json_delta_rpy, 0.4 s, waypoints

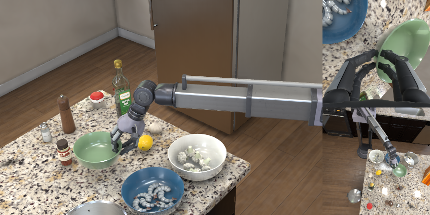R 866 505 141, 30 35 -89, 53 72 46, 0, tips 18 -6 145, 18 8 146, -18 7 146, -18 -8 146. Camera -119 1272 1177, 58 -58 -58, -74 -67 -6

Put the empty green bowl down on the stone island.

{"arm": {"position": {"x": 14.6, "y": -24.0, "z": -10.6}, "rotation": {"roll": -5.1, "pitch": 3.7, "yaw": -2.0}, "thumb": {"thumb_x": -0.6, "thumb_y": 25.3, "thumb_z": -15.8}, "index": {"index_x": 1.0, "index_y": -38.0, "index_z": -26.9}, "middle": {"middle_x": 1.0, "middle_y": -37.5, "middle_z": -27.5}, "ring": {"ring_x": 1.0, "ring_y": 41.0, "ring_z": -33.0}}}
